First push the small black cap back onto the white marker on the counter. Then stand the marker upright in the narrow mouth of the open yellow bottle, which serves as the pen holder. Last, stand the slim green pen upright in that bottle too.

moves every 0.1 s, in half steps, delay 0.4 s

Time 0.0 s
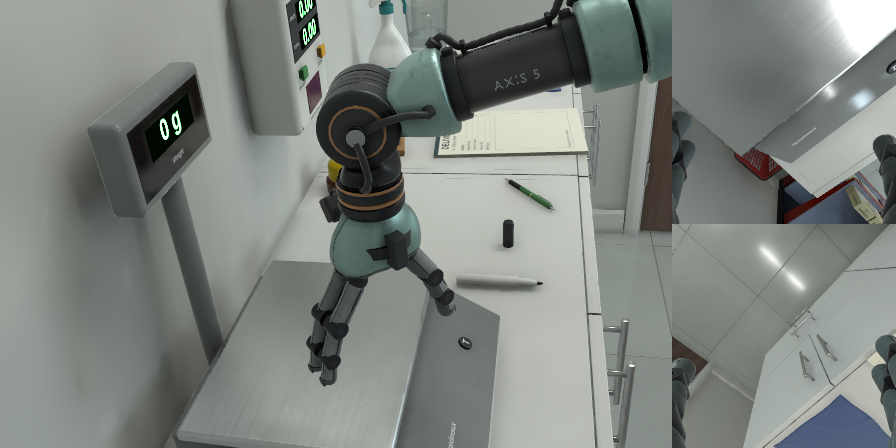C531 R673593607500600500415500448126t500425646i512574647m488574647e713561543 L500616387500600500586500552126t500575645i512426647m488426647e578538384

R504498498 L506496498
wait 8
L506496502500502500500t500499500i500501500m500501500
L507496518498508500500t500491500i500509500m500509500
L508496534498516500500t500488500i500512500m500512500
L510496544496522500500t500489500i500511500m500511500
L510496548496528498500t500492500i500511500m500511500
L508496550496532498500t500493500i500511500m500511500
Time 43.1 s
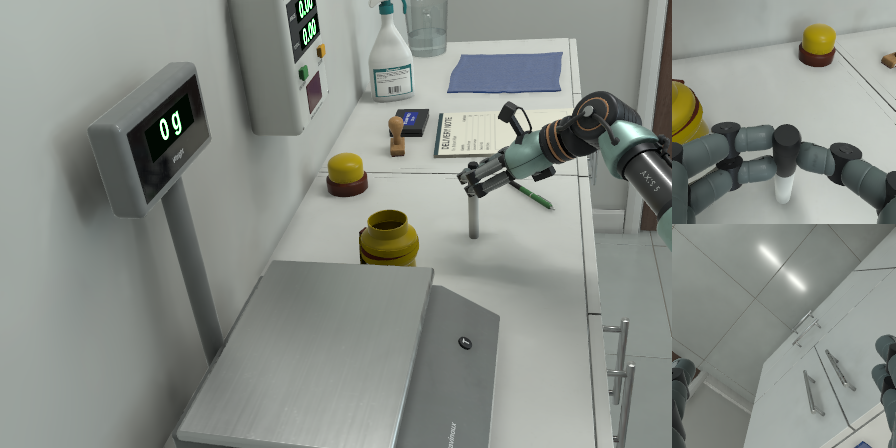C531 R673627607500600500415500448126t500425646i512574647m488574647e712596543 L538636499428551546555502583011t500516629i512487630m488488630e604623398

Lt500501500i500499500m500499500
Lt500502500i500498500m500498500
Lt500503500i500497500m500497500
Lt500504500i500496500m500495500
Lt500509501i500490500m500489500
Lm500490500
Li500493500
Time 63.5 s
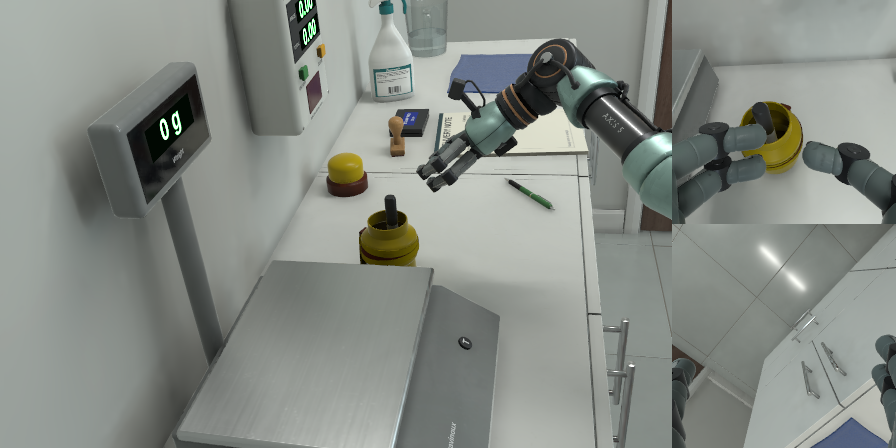C531 R673612607500600500415500448126t500425646i512574647m488574647e712581543 L522623482423563510524514596023t500521630i512481631m488481631e598605405

L561542575480530465500
L548550582482534463500
L542552582486538465500
L539554580489538468500
L537558578491540470500
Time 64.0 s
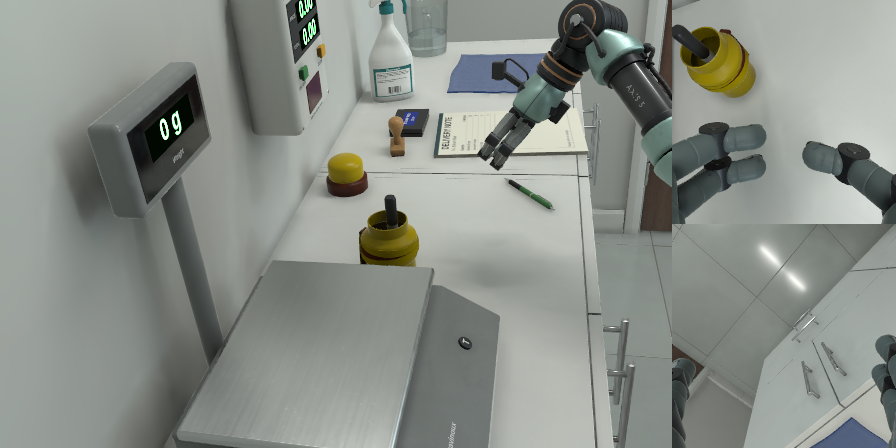C531 R673612607500600500415500448126t500425646i512574647m488574647e712581543 L547627494446584505546524586023t500521630i512481630m488481631e609614428

L531560565493536476500
L526562551497530480500
L519558533499524484500
L507550514498518490500
L502534502500510494500
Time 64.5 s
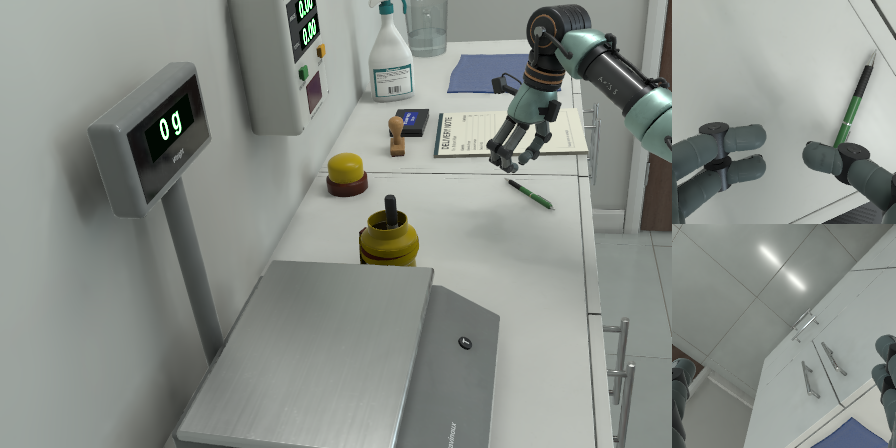C531 R673613608500600500415500448126t500425646i512574647m488574647e712581543 L559643517477597505578515560023t500521630i512481630m488481631e614611450

hold
hold
hold
L502498498
hold
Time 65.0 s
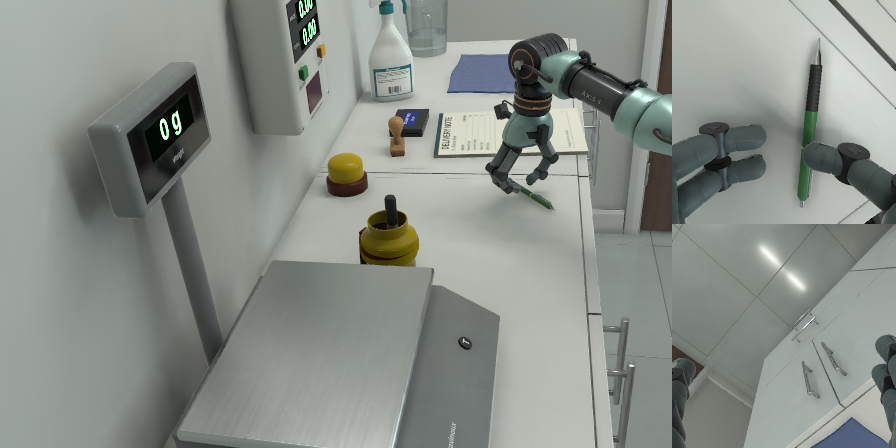C531 R673613608500600500415500448126t500425646i512574647m488574647e713581543 L563657525491599505590506543023t500521630i512481630m488481631e614607457

L500500498
hold
hold
L500496500
hold
hold
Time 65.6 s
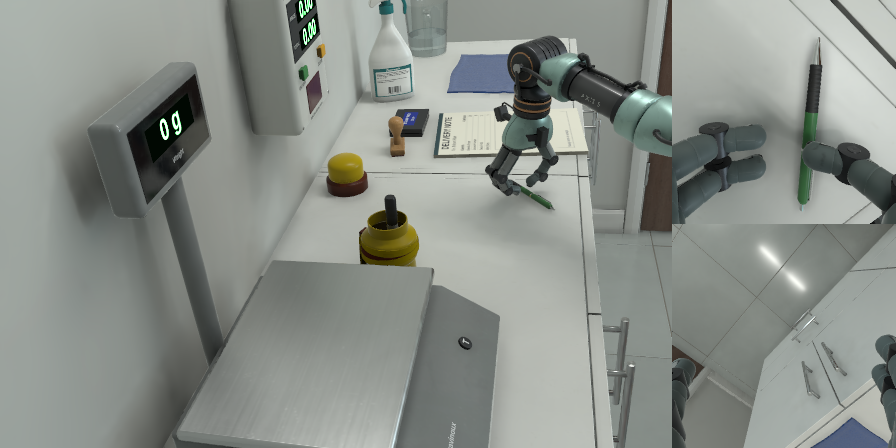C531 R673613608500600500415500448126t500425646i512574647m488574647e712581543 L563658525492599506590505543023t500521630i512481630m488481631e614607456

L500502502500502500500
L498508506
L500512506
L502512500
L502508498
hold
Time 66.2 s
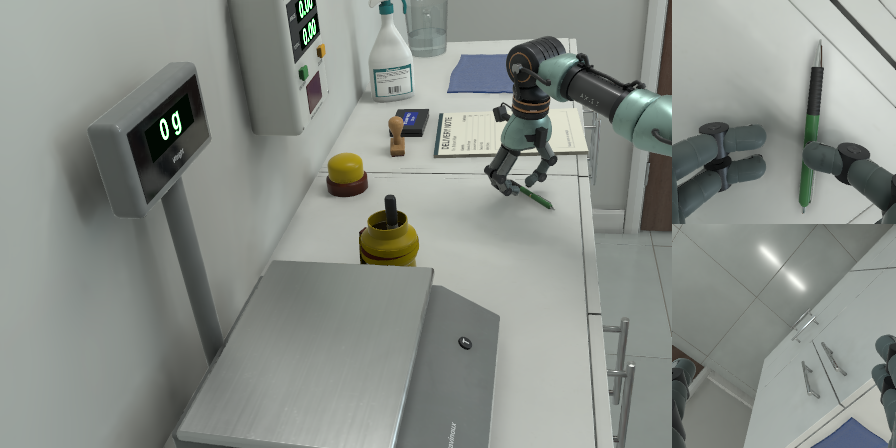C531 R673613608500600500415500448126t500425646i512574647m488574647e712581543 L563658526492599506590505542023t500521630i512481630m488481631e613607457

L500500496
L496500496
L494500496
L494498494
L494498494t500501500
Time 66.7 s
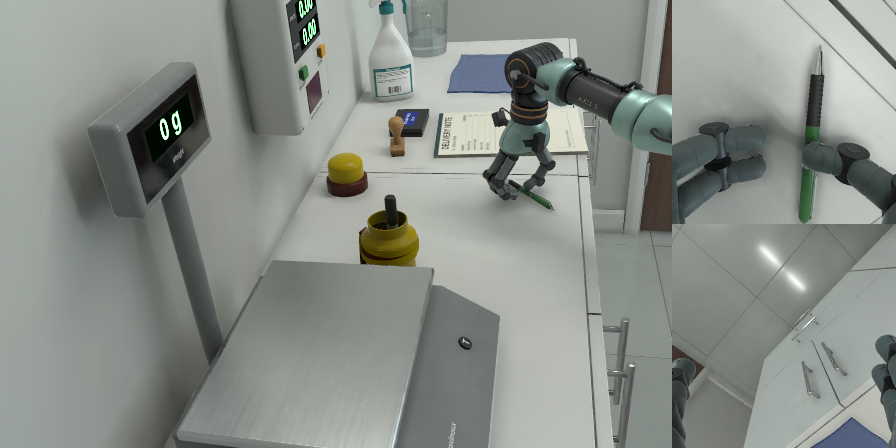C531 R673613608500600500415500448126t500425646i512574647m488574647e712581543 L562661527492599506591505542023t500520630i512481630m488481631e613606458

L494500494
L494498496
L496496496
L498490498
L504484496
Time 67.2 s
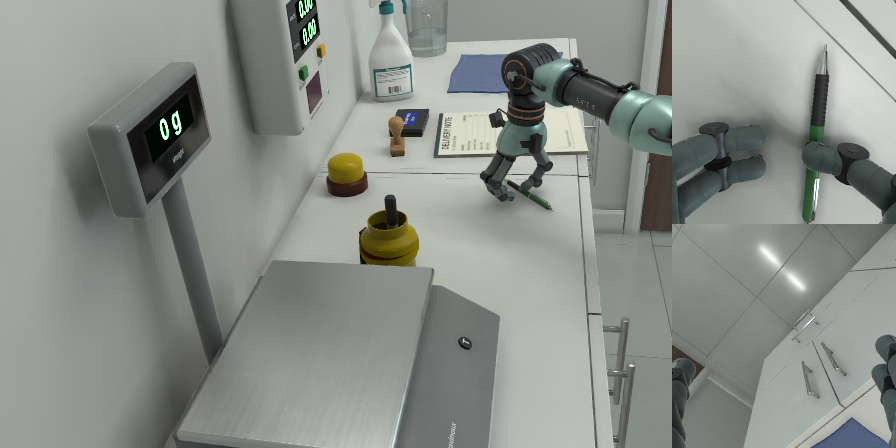C531 R673613608500600500415500448126t500425646i512574647m488574647e712581543 L561661526492599506591505542022t500520629i512481630m488481631e612606457

L523484483
L541490468
L550496462
L546498464
L529500477
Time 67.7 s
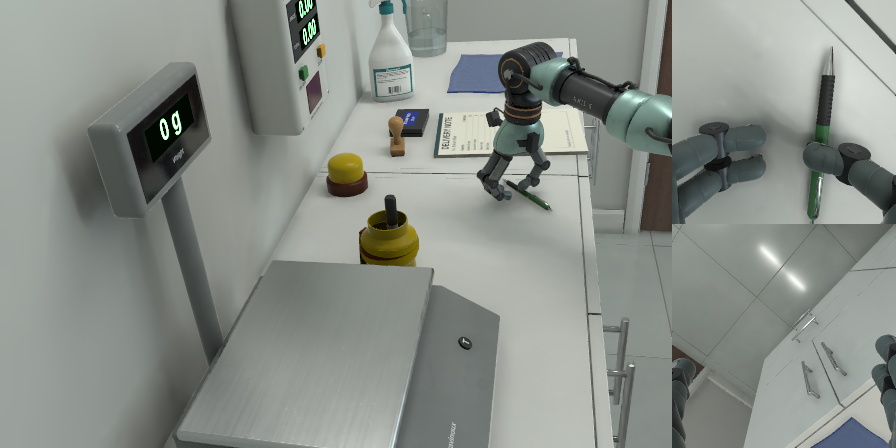C531 R673613608500600500415500448126t500425646i512574647m488574647e712581543 L560660525492599506591505542023t500521629i512481630m488481631e611606457

L510500490
hold
hold
hold
L502500498
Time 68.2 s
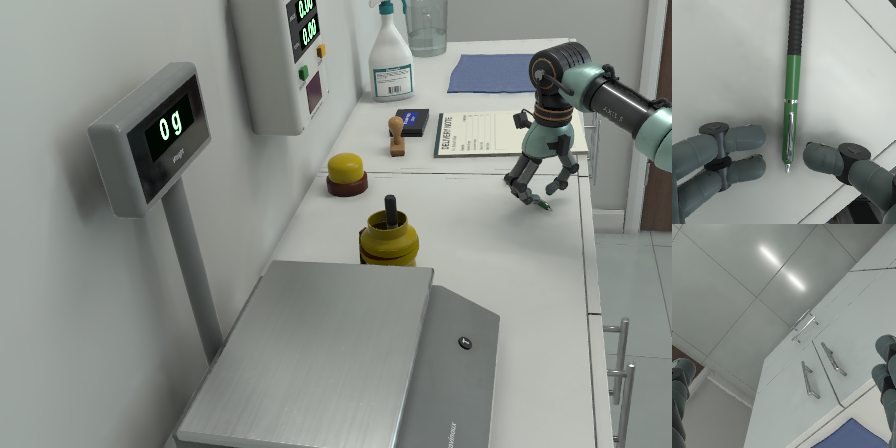C531 R674612607500600500415500448126t500425646i512574647m488574647e712581543 L570659517491599506591505542023t500521629i512481630m488481631e618614448

L504506498
L504508496
L502508498
L500508498
L500508498
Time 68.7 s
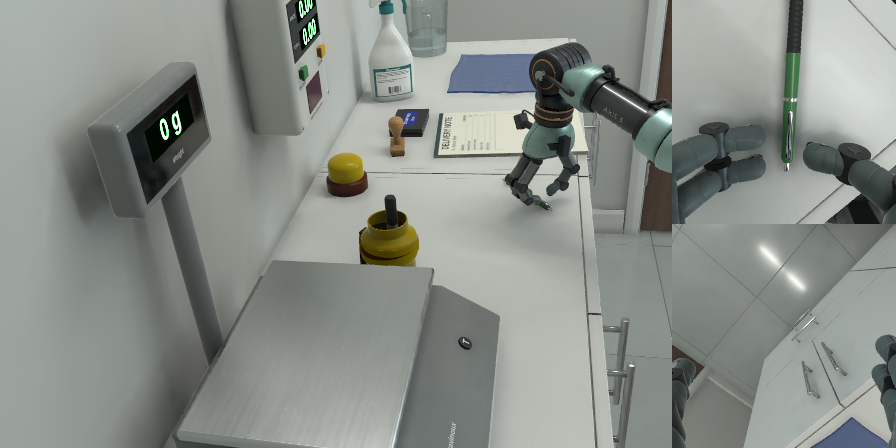C531 R673613608500600500415500448126t500425646i512574647m488574647e712581543 L570659517492599506591505542023t500521629i512481630m488481631e618614448

L502508498
L502508498
L502508498
L502508500
L502498498
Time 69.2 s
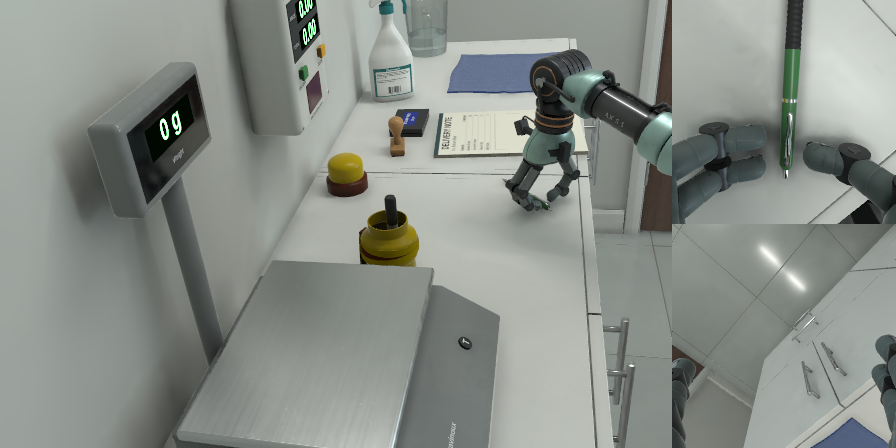C531 R673613608500600500415500448126t500425646i512574647m488574647e712581543 L570662517492599506591505542023t500521629i512481630m488481631e619614447

Lt500500501
hold
hold
hold
hold
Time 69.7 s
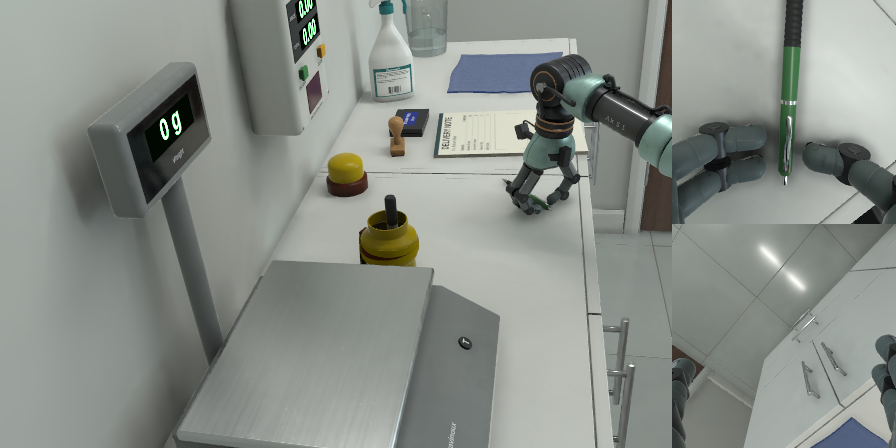C531 R674612607500600500415500448126t500425646i512574647m488574647e712581543 L571663517492599506591505542023t500521629i512481630m488481631e619614447

Lt500498500i500502500m500503500
L500498500t500495500i500505500m500505500
L500500500m500505500
Lt500496500i500505500m500505500
L502500498t500497500i500505500m500505500
Lt500497500i500505500m500505500
Lt500497500i500505500m500505500
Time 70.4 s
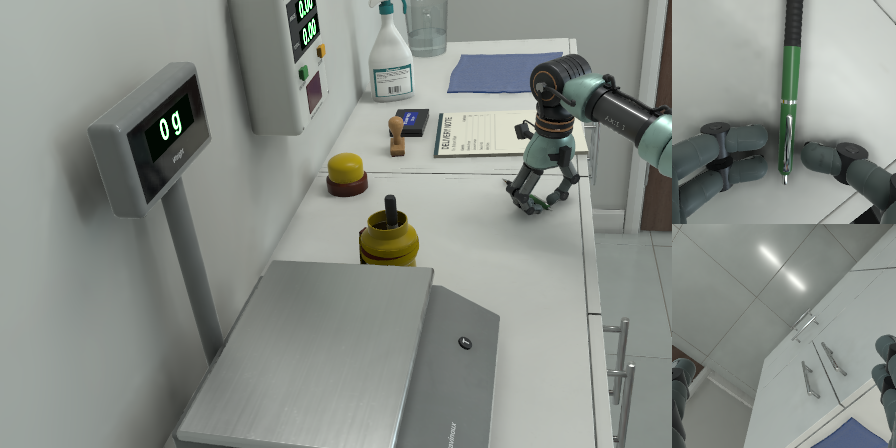C531 R673613608500600500415500448126t500425646i512574647m488574647e712581543 L570663517492599506591505542019t500519629i512482631m488483631e619614447

L502502498t500497500i500505500m500505500
Lt500502500i500505500m500499500
Lt500499499i500501499m500501499
L502500498t500497498i500501498m500502499
hold
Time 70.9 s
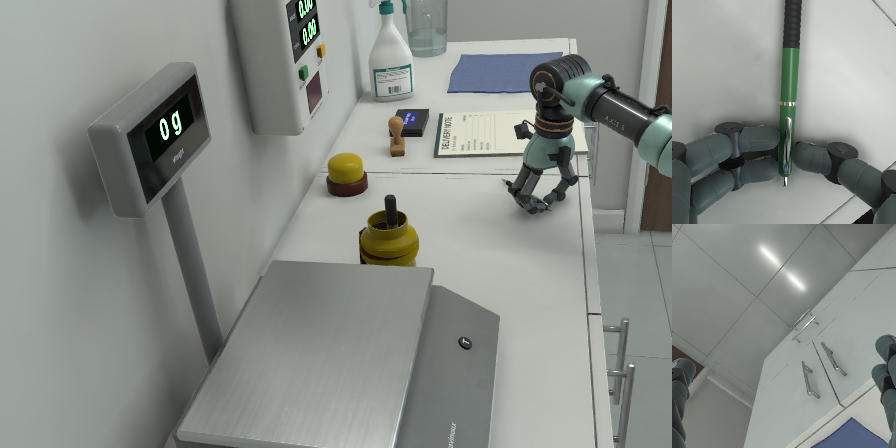C531 R673613608500600500415500448126t500425646i512574647m488574647e712581543 L570663517492599506591505542007t500514629i512490631m488490630e619614448

Li500502499
hold
hold
L502492498
L500486498
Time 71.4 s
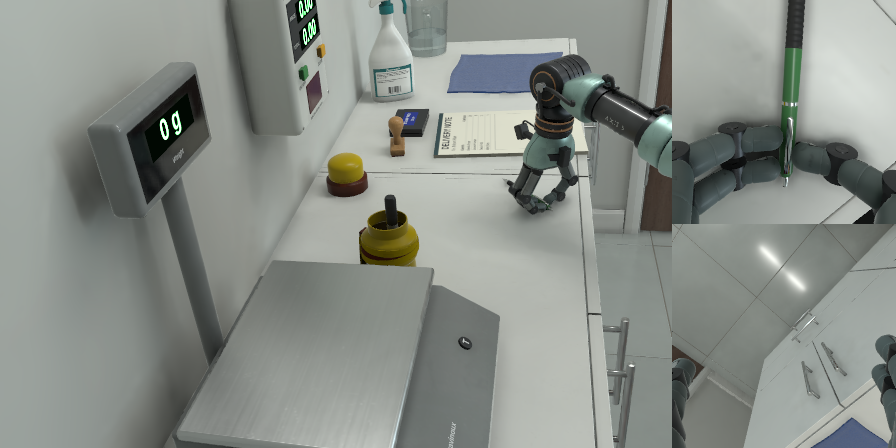C531 R673613608500600500415500448126t500425646i512574647m488574647e712581543 L570664517492599506591505542005t500513629i512491630m488491630e619614448

L500480500
L500476500
L502470498
L500462498500500502500
L490450496498506508500
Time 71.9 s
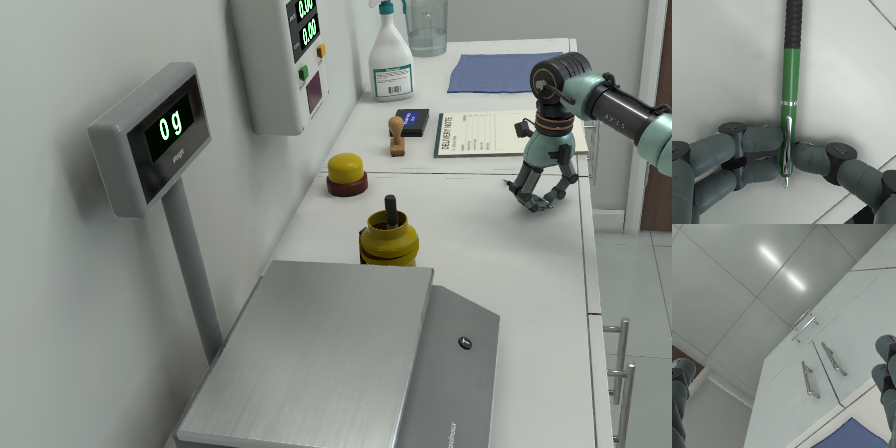C531 R673613608500600500415500448126t500425646i512574647m488574647e712581543 L570662517492599506591505542005t500513629i512491630m488491630e619614447

L476440491495514516500
L463436486493522522500
L451440482491528526500
L441438479487532529500
L439440479483534533500
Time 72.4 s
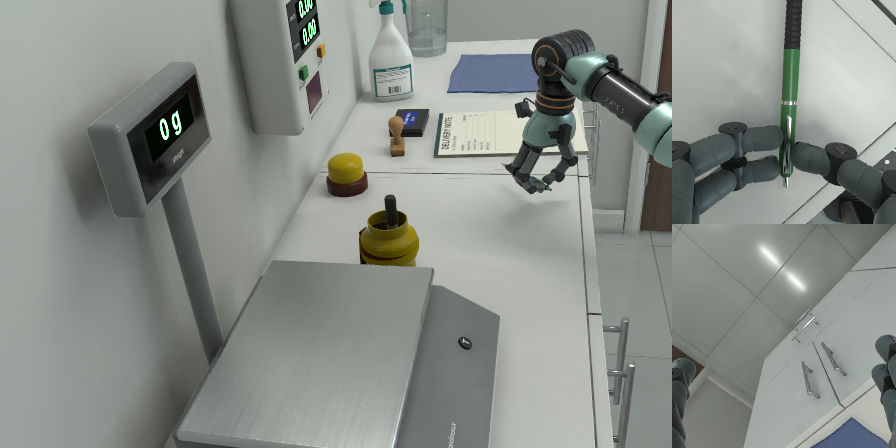C531 R673613608500600500415500448126t500425646i512574647m488574647e712581543 L569652517488599505592509539005t500513629i512491630m488491630e618613448

L439442479480538535500
L441444479476540535500t500497499m500503498
L443444479472538535500
L447446482470538535500
L449450482468536535500
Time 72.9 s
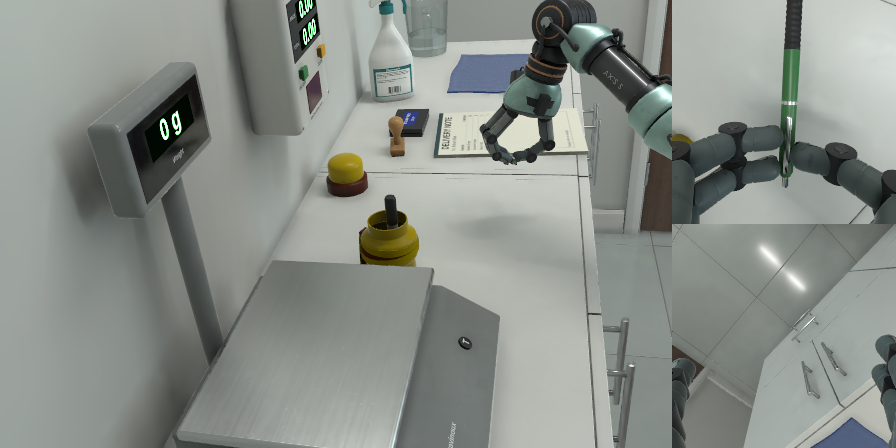C531 R673613608500600500415500448126t500425646i512574647m488574647e712581543 L553636512463593501592537510005t500513629i512491630m488491630e614612449

L449452482467536533500
L449454482463534530500
L451454482463532530500
L451456482461530528500
L451458478459530528500
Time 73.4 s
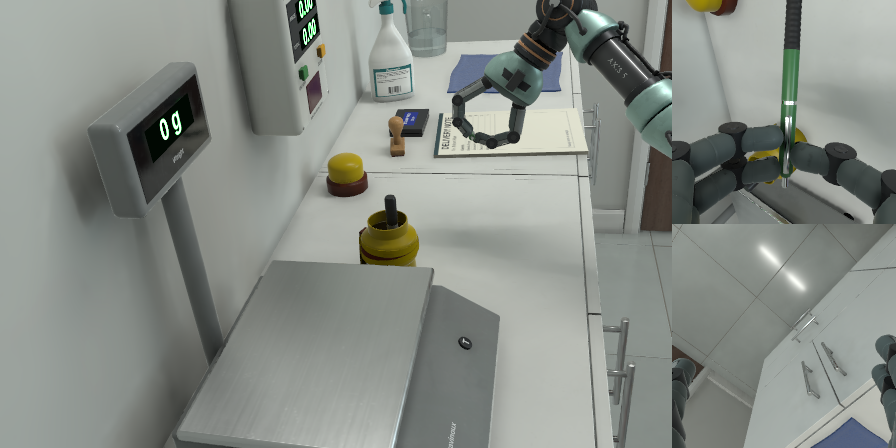C531 R673613608500600500415500448126t500425646i512574647m488574647e712581543 L537621507435576496573560466005t500513629i512491630m488491630e613611448

L449462472459530528500
L449468466459526528500
L446472458455526528500
L446480452455524526500
L448488446457520524500
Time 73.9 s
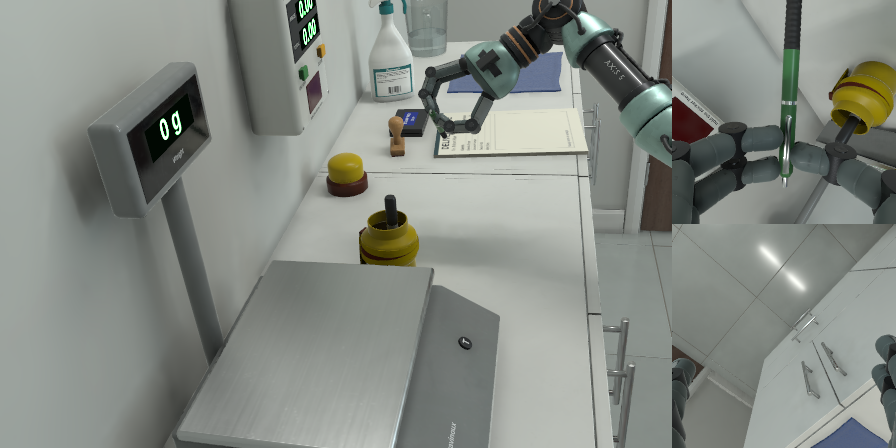C531 R673613608500600500415500448126t500425646i512574647m488574647e713581543 L523609502416554494540555427005t500513629i512491630m488491630e610611444

L451496442459518524500
L454498444463516520500
L458500446467514519500
L468502455475510515500
L476506463479506511500
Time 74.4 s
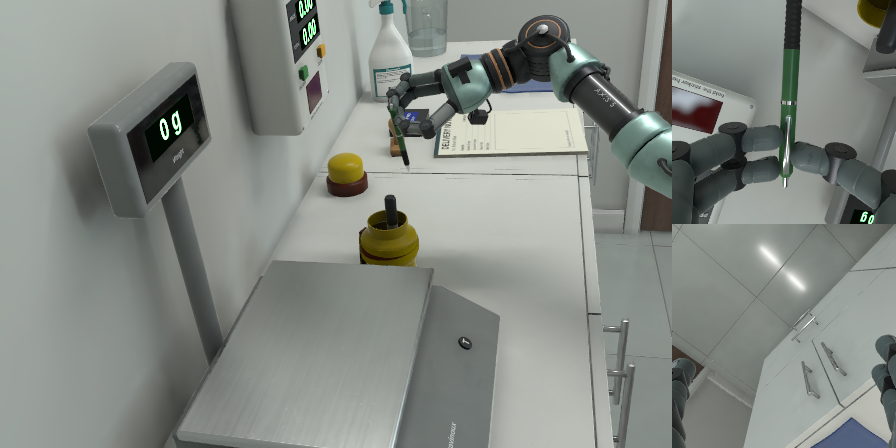C531 R673613607500600500415500448126t500425646i512574647m488574647e713581543 L507604490405530497511525404005t500513629i512491630m488491630e603610429

L489502481
L498498494496502502500
L502496498500500500500
hold
L504500500
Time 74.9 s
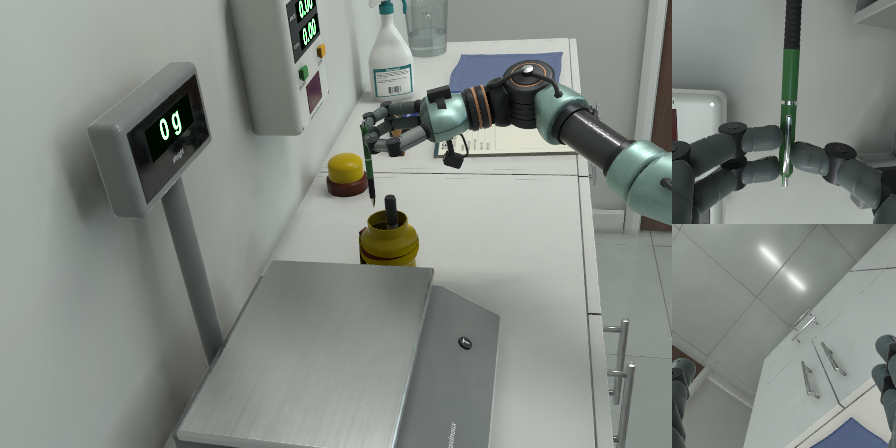C531 R673612607500600500415500448126t500425646i512574647m488574647e712581543 L497605478401516501499500400005t500513629i512491630m488491630e598606412

L508510500500500494500
L510520500499500488500
L508540498499498488500
L504558500
L504570500500500498500
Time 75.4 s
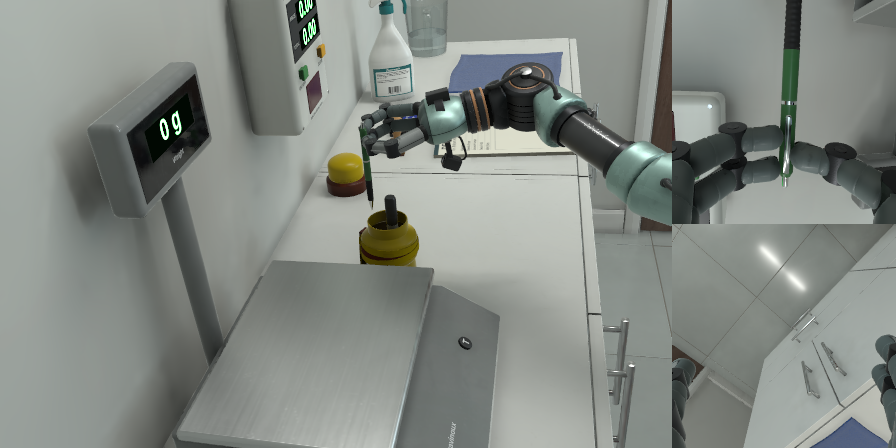C531 R673613607500600500415500448126t500425646i512574647m488574647e712581543 L497605478401516501499500400005t500513629i512491630m488491630e597606411

L504572498
L504566498
L504556498
L502540498
L502526500
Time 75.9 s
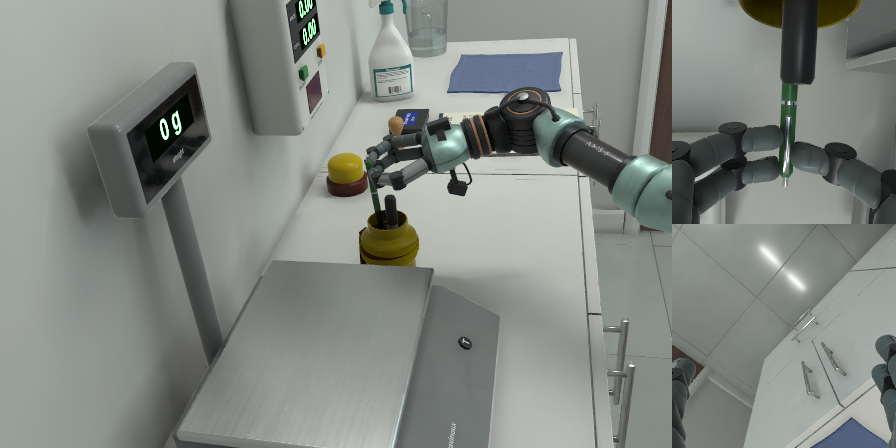C531 R673613607500600500415500448126t500425646i512574647m488574647e712581543 L498620479403523500500499400005t500513629i512491630m488491630e601609413

L502512500
L504502498500500498500
hold
hold
hold
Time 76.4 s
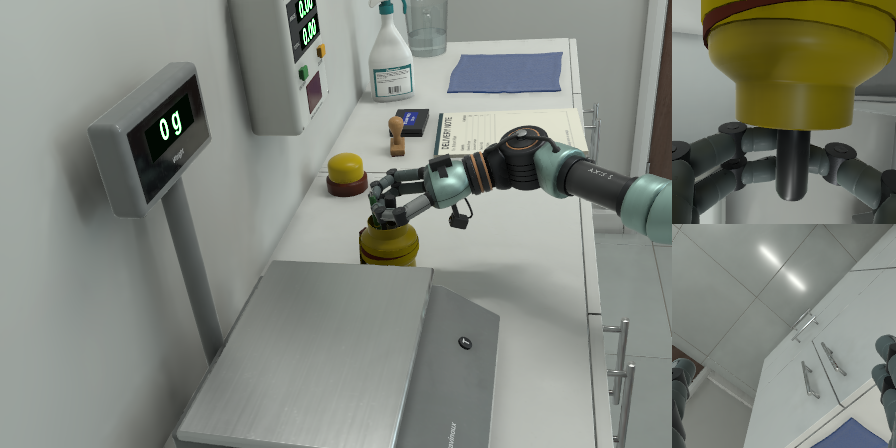C531 R673613607500600500415500448126t500425646i512574647m488574647e712581543 L498633479403523500500499400005t500513629i512491630m488491630e605612416

hold
L502494500
hold
hold
L502496498
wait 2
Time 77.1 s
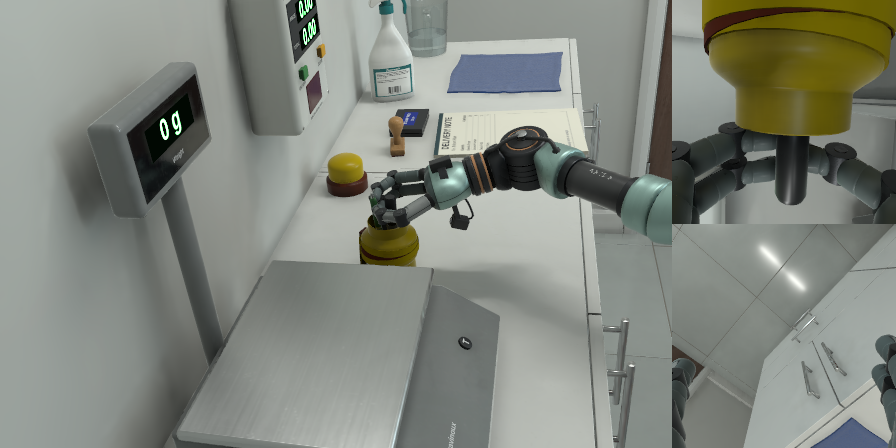C531 R673613607500600500415500448126t500425646i512574647m488574647e712581543 L498633479403524500500499400005t500513629i512491630m488491630e605612416

Lt500499500m500502500
Lt500500501i500501500m500501500
Lt500502500i500498500m500498500
Lt500503499i500497500m500497499
Lt500504500i500495500m500496500
Lt500508500i500490500m500491500
Lt500514500i500484500m500484500
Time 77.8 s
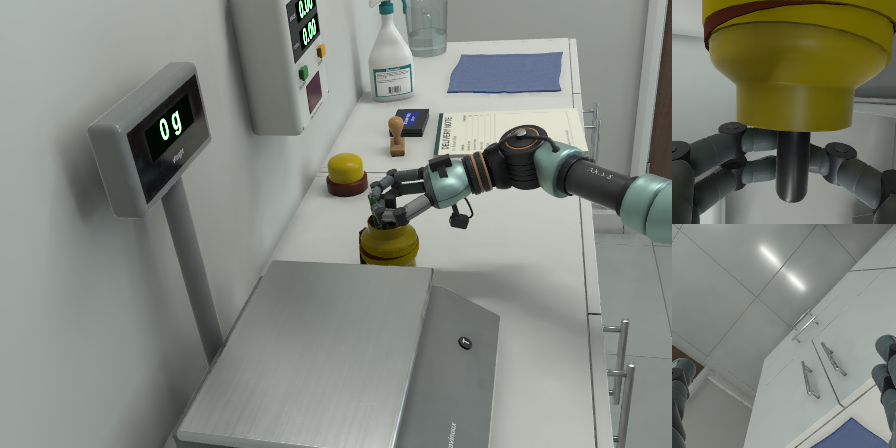C531 R673613607500600500415500448126t500425646i512574647m488574647e712581543 L498633479403524500500499400005t500513630i512491630m488491631e605612416

Lt500514501i500484500m500484500
Li500488500m500488500
hold
hold
hold
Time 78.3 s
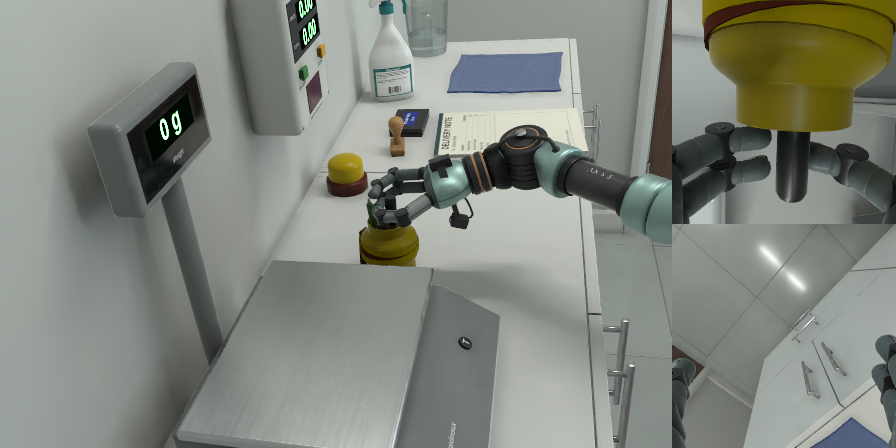C531 R673613607500600500415500448126t500425646i512574647m488574647e712581543 L498633479403524500500499400024t500522629i512481631m488481630e605612416

L502486498t500500499
L504466498
L514446499
L530430499
L548434498
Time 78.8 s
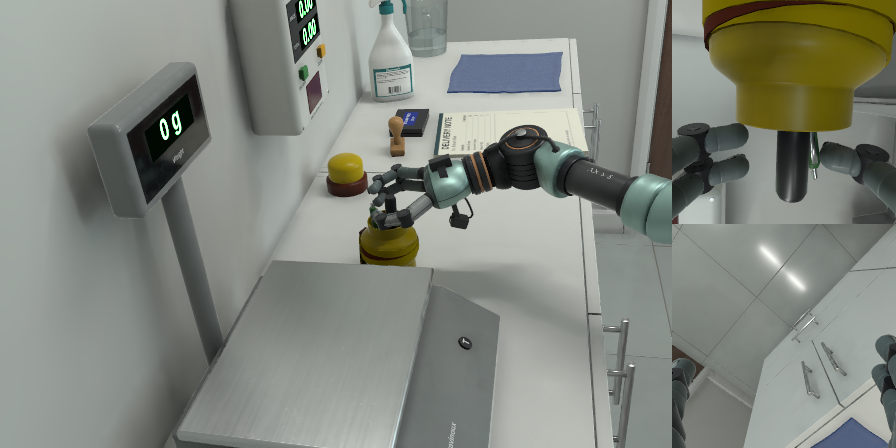C531 R673613607500600500415500448126t500425646i512574647m488574647e712581543 L498633479403524500500499400045t500532630i512470631m488470630e605612416

L566452497
L566470499
L556480500
L536488500
L516496499
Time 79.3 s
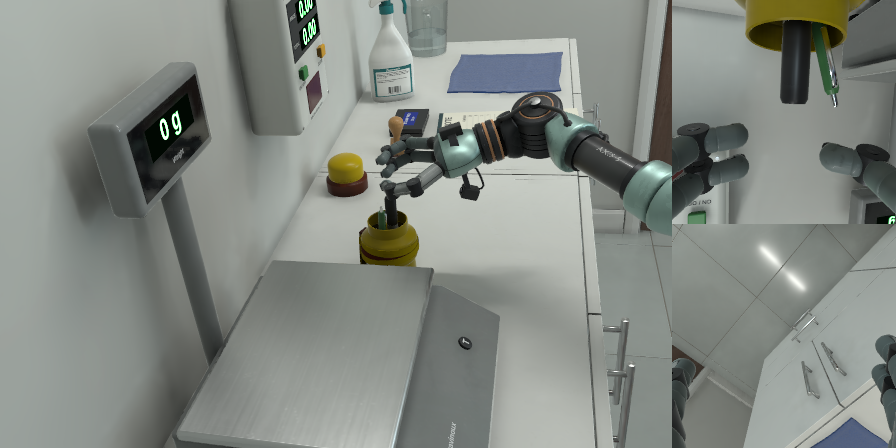C531 R673613607500600500415500448126t500425646i512574647m488574647e712581543 L504619478403524500499499400045t500532629i512469631m488470630e604611411

L504498498
hold
hold
L500500496510502494500t500490500i500508500m500508500
L498502494521502489500t500487500i500512500m500512500
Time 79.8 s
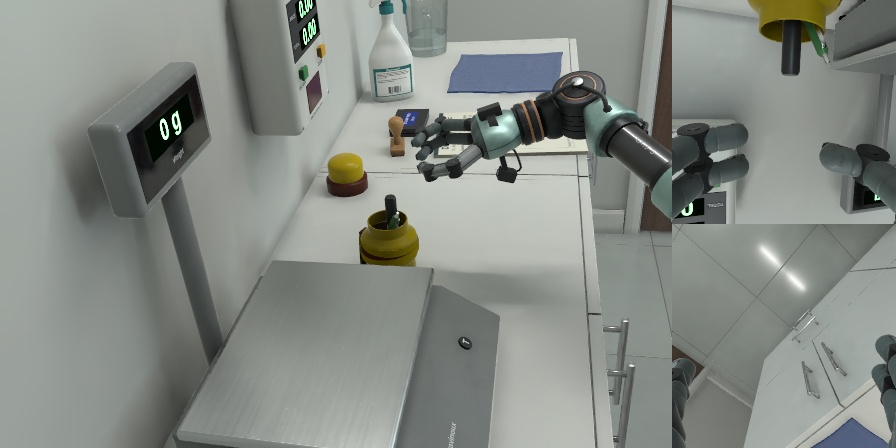C531 R673613608500600500415500448126t500425646i512574647m488574647e712581543 L516615478403524500499499400045t500532629i512469631m488470630e608613408

L496504492529502483500t500488500i500512500m500512500
L496506492533502477500t500501500i500500499m500500499
L494508490539500474500t500501499i500500499m500500499
L494506490543496470500t500501500i500503500m500503500
L494506492545492468500t500497500m500504501
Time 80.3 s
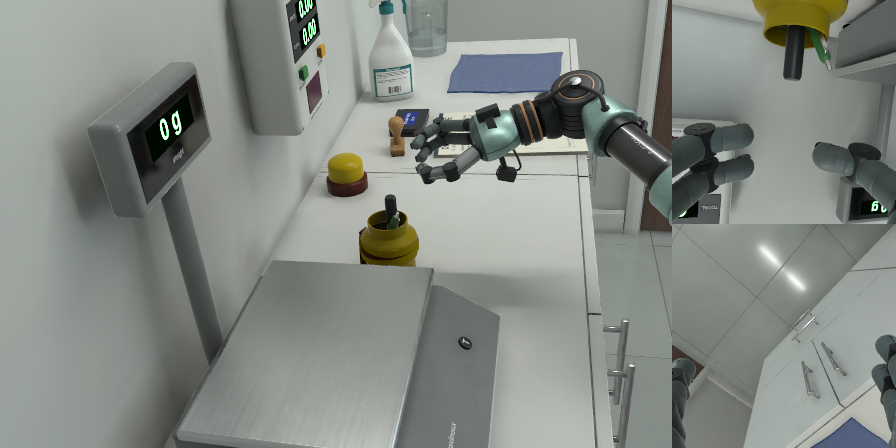C531 R673613608500600500415500448126t500425646i512574647m488574647e712581543 L515616478404528503499507400032t500525630i512475631m488475630e606611405

L494504492544490466500t500499501i500501501m500501501
L494506492544486464500t500497499i500501500m500501500
L494506492544484464500t500498500i500501500m500502500
L496504492544480466500t500499499i500502499
L496504492542478466500t500498499i500503499m500503499
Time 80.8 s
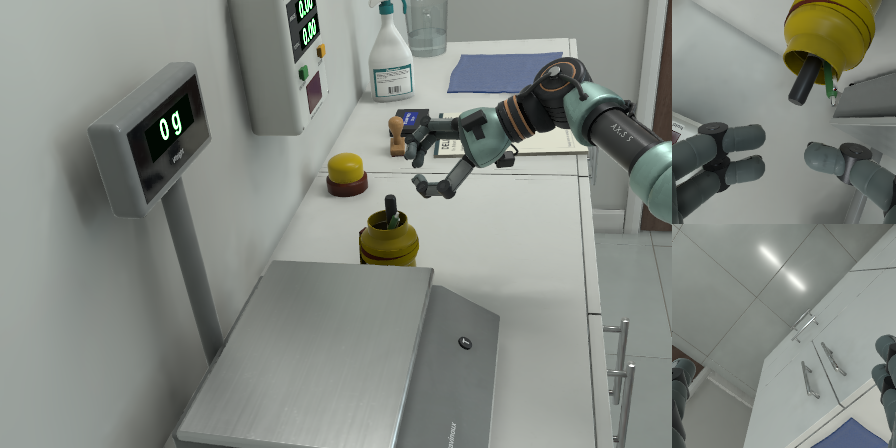C531 R673613607500600500415500448126t500425646i512574647m488574647e712581543 L514619476413547515507542410023t500521629i512481630m488481630e594598394

L496504492542476466500t500499500i500501500m500501500
L496504492540476466500t500498499i500502499m500502499
L498504492538474466500t500500501i500499501m500499501
L498504494538472466500
L498504494535470468500
